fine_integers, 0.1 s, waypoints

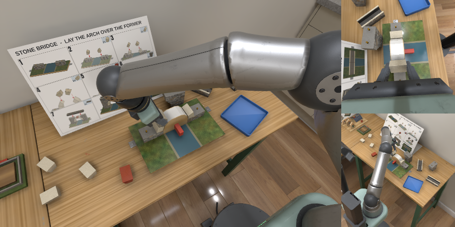R 544 246 104, 0 -46 -89, -100 -1 0, 43. Camera 247 386 598, 48 -29 -82, -48 -88 3
54442,24619,10389,19610,-19488,4792,4278

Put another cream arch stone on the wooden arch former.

54398,24573,10434,19670,-19478,4708,3291
